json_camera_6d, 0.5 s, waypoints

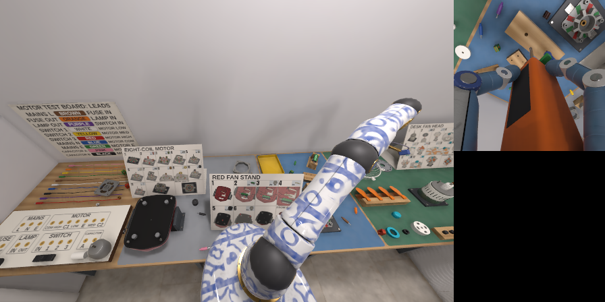R 589 43 681, -2 73 69, -98 12 -16, 37, tips 0 -21 145, 27 14 145, -26 11 145. Base. Head -15 45. Camera 1612, 0 -71 -71
{"arm": {"position": [0.589, 0.043, 0.681], "rotation": [0.203, 0.675, -0.709, -0.979, 0.124, -0.162], "gripper": 0.037, "thumb": [0.000, -0.021, 0.145], "index": [0.027, 0.014, 0.145], "middle": [-0.026, 0.011, 0.145]}, "base": [0.000, 0.000, 0.000], "head": [-0.263, 0.787]}

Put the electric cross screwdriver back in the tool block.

{"arm": {"position": [0.606, 0.089, 0.731], "rotation": [0.202, 0.677, -0.708, -0.979, 0.130, -0.156], "gripper": 0.023, "thumb": [0.000, -0.006, 0.138], "index": [0.003, 0.002, 0.135], "middle": [-0.004, 0.002, 0.135]}, "base": [0.000, 0.000, 0.000], "head": [-0.260, 0.786]}
